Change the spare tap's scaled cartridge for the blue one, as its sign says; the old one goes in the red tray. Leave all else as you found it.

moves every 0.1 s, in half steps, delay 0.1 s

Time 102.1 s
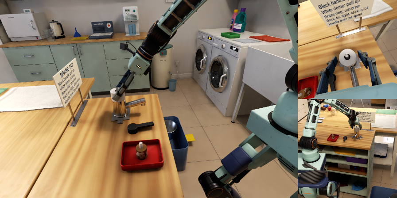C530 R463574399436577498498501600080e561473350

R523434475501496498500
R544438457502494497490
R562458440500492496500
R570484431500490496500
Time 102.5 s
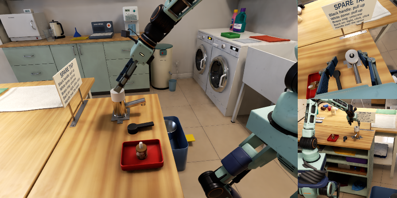C530 R468562394437577497495500600078e571467347

R574504426500488496500
R573518428500488496500
R557546444499490494500
R541574458499492494500
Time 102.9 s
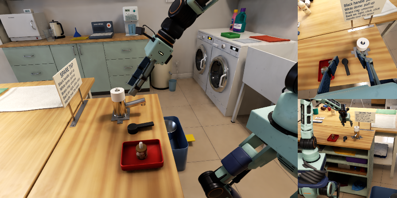C530 R484562379439579493487499599070e589461346

R524590477500494496500
R510588492499494497500
R503570499499496497500
R502550501
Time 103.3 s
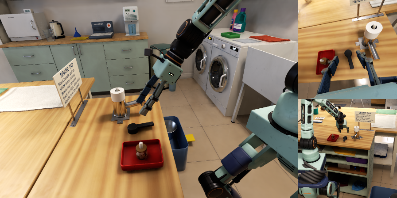C530 R489579373442580490483500598070e583463346

R502524501
R500508500
hold
hold
